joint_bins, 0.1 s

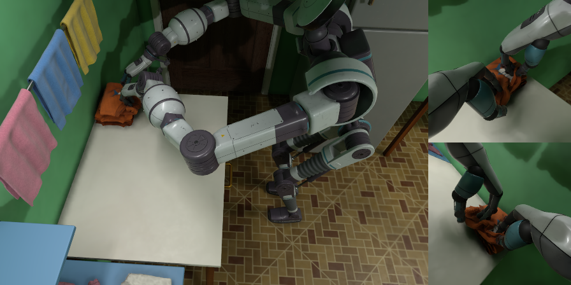R joints 99 48 -83 90 -118 34 -160, 881 -170 852, 20 12 -97, 83 51 23, 2, tips 23 61 151, 30 82 154, 6 86 154. L joints 107 25 -91 87 50 -55 64, 853 -70 851, 0 -14 -99, -98 22 -3, 40, tips 21 -28 153, 30 -88 155, 6 -88 154. Torso joints 416. Base. Camera 459 951 1963, 1 -59 -81, -100 -4 1

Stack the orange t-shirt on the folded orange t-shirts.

128 128 128 128 128 128 128 0 128 128 128 128 128 128 128 128 128 128 128 128 128 128 128 128 85 128 127 128 128 128 128 128 128 128 128 128 128 128
